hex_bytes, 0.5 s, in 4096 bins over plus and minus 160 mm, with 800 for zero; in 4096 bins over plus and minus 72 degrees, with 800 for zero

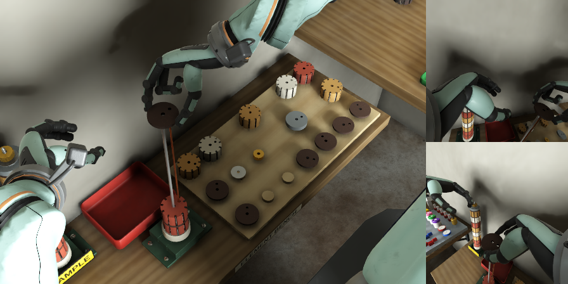R -77 600 523, -34 77 -54, -86 -2 51, 25, tips 12 14 104, 12 65 105, 6 38 52. L -175 568 447, 51 57 64, 78 1 -63, 40, tips 13 -13 104, 18 -65 105, 4 -66 105. Base. Camera 949, -1 79 62, 100 2 0

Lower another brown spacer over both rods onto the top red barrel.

7FC7FE80B800800800E12800800800800800800800800800803801803800800800806800800800800800800800800800800800800
